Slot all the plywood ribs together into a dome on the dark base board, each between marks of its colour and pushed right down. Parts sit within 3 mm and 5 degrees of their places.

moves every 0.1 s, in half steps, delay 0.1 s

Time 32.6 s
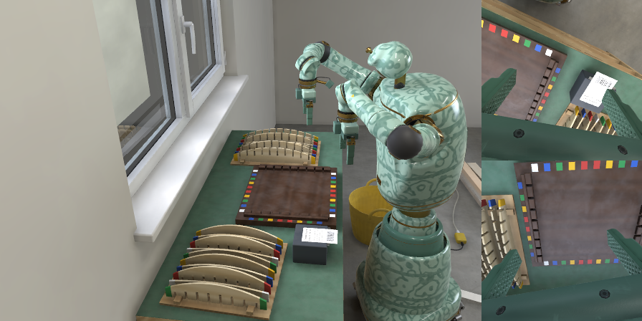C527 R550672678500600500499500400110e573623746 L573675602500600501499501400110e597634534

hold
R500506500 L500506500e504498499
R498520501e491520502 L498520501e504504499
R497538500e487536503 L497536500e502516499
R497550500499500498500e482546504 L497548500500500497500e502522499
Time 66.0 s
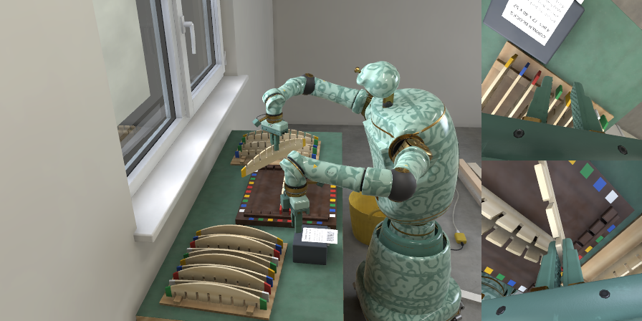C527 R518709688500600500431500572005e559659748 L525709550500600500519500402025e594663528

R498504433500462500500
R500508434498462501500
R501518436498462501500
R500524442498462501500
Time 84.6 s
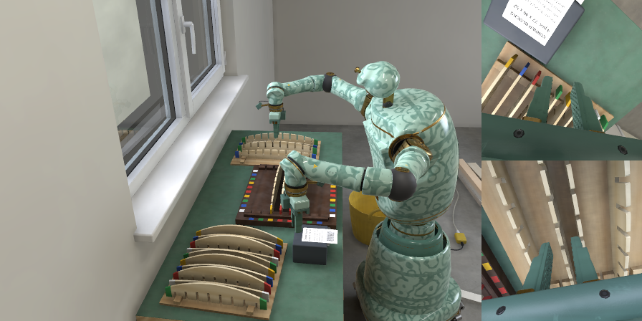C527 R525727758500600500521500598025e591671786 L525709550500600500519500402025e594663528

R502542499
R502528499
R500514500
hold
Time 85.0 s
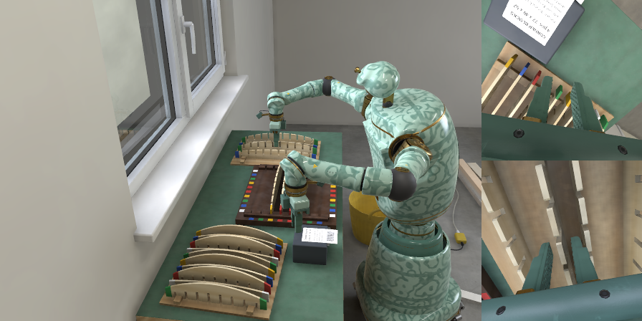C527 R525737758500600500521500598025e591675787 L525709550500600500519500402025e594663528

hold
R501498502500500500475
hold
hold
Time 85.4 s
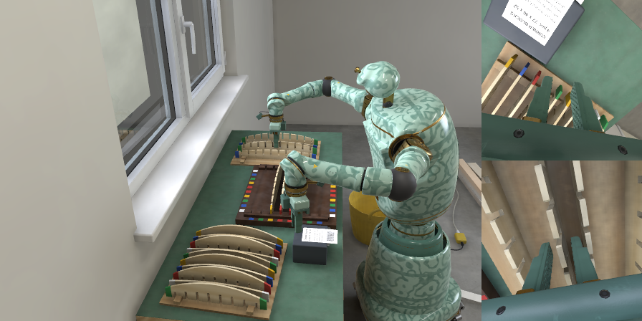C527 R525737758500600500521500598025e591675787 L525709550500600500519500402025e594663528

hold
R502500499
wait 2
R500486500
R500470500
R503452500
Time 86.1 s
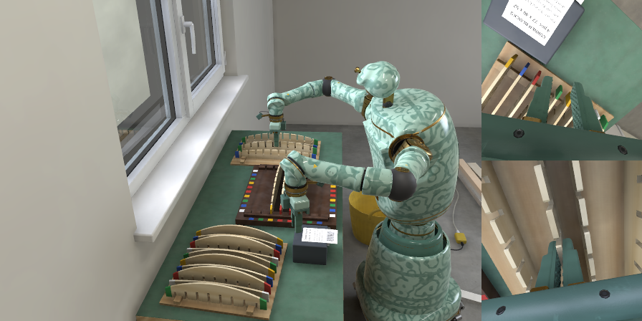C527 R525737758500600500521500598005e591675787 L525709550500600500519500402025e594663528

R503440498
R499432488
R496430475500496500500
R494440456500484500500
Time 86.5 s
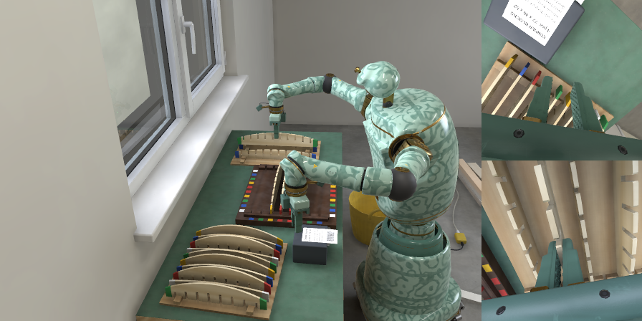C527 R525725757500600500521500598005e591671786 L525709550500600500519500402025e594663528

R492454438500470500500e469470476
R489472427500462500500e461470469
R488482423500460500500e460482468
R488490423500462500500e459488466
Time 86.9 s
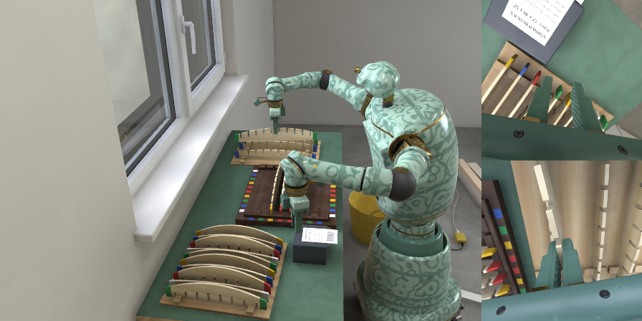C527 R523715745500600500503500600005e585665782 L525709550500600500519500402025e594663528

R490494422500462500500
R489498420500462500500
R487498419498462501500
R489498420498462501500
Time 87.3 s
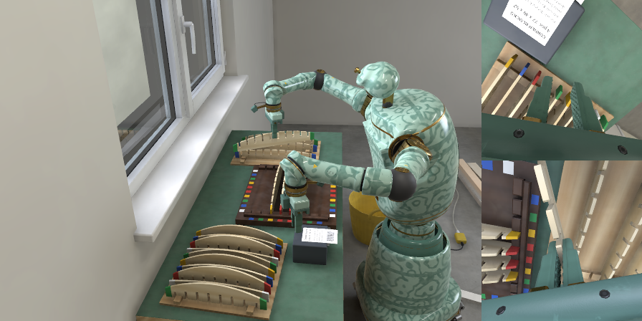C527 R520714728500600501474499597005e576662774 L525709550500600500519500402025e594663528

R488498423498460501500
R488498423500460500500
R490498422500462500500
R490498422498462501500
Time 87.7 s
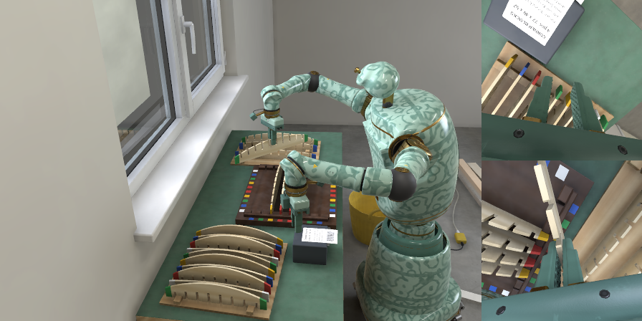C527 R517714712500600500447500585005e567661763 L525709550500600500519500402025e594663528

R489498420498462501500
R487500421500462500500
R489500420500462500500
R490500422498462501500
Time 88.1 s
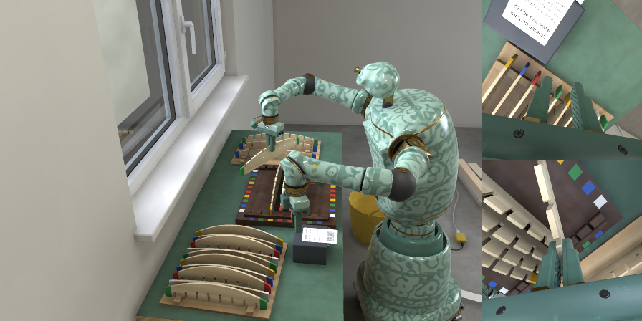C527 R514714697500600500428500569005e560659750 L525709550500600500519500402025e594663528

R488500423498462501500
R487506421498462501500
R488514423498462501500
R490524432500462500500
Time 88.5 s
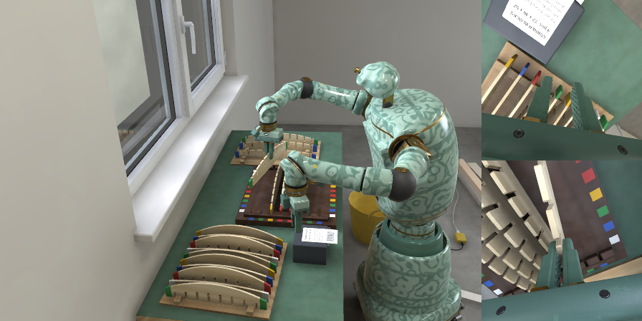C527 R511714678501600500410501543005e555659735 L525709550500600500519500402025e594663528

R491534443500464500500
R495540461498478501500
R497540477
R500532490
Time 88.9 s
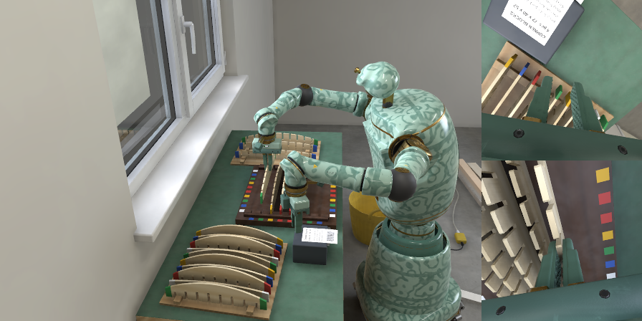C527 R509720666501600500402501521005e552663723 L525709550500600500519500402025e594663528

R500522497
R500512500
hold
R501498502
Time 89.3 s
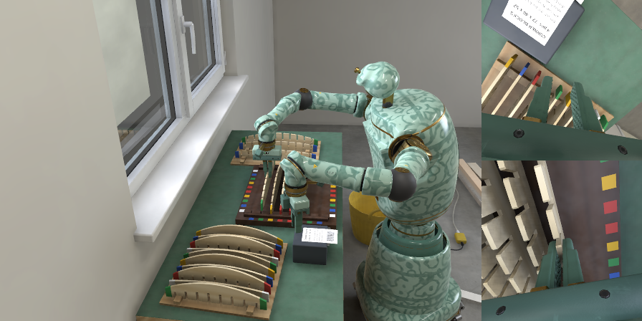C527 R509727664501600499402501520005e551666722 L525709550500600500519500402025e594663528

hold
hold
R500502500
R500506500498500501500
R500508500497500502500
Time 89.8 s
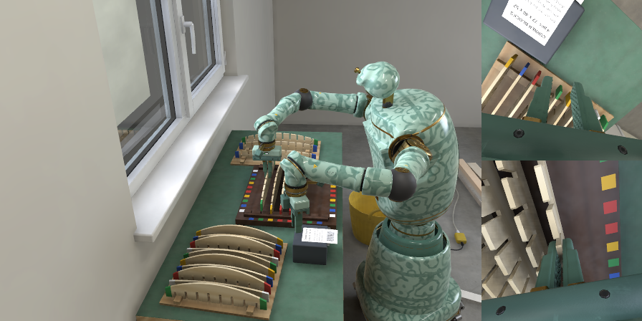C527 R509727664501600499402501520005e551667722 L525709550500600500519500402025e594663528

R501508502497500502500
R502508503
R502506503498500501500
R502504503
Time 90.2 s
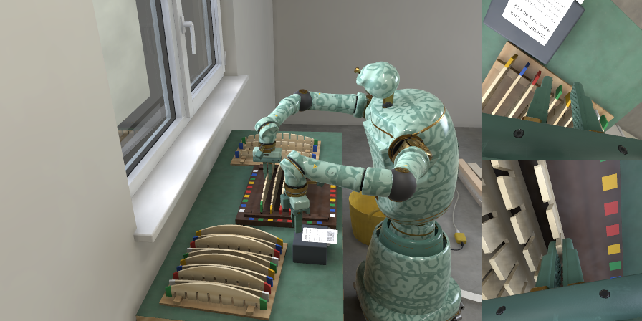C527 R509730664499600498402500520005e551668724 L525709550500600500519500402025e594663528

R502502503
R501506502
R500510500502500499500
R502514499504500499500
